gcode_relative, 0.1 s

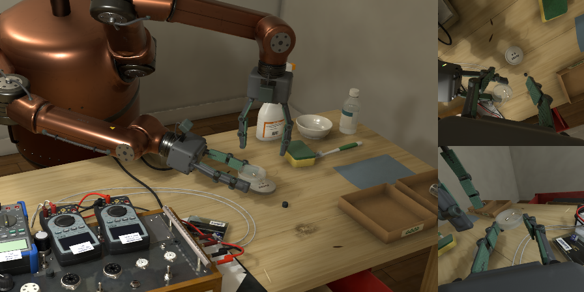R 413 618 888, 7 98 -21, 100 -7 0, 63. L 337 641 944, 0 0 -100, 0 100 0, 84. Camera 1719 836 1659, -86 -19 -47, -25 97 7

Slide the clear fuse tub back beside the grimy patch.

T1 G91 G1 X0.0 Y0.0 Z0.0 A0.0 B0.0 C0.0 S53.6
T2 G91 G1 X15.4 Y-2.0 Z-2.0
